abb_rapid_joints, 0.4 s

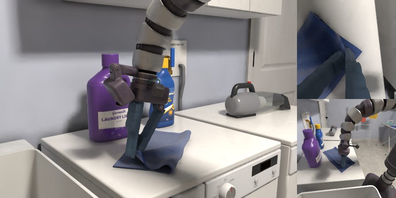R joints -44 23 -2 11 15 21 2, 440 535 886, -13 16 -98, -62 76 21, 3. Torso joints 240. Camera -272 417 1156, 98 10 -18, 10 -99 -1
MoveAbsJ [-44.0,22.9,-1.8,11.5,14.6,21.4,2.2], vmax, fine, tool0;
g_MoveTo 3.0;
Set_torso [240.2];

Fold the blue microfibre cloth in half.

MoveAbsJ [-44.0,23.2,-2.1,11.3,14.4,21.3,1.8], vmax, fine, tool0;
g_MoveTo 0.2;
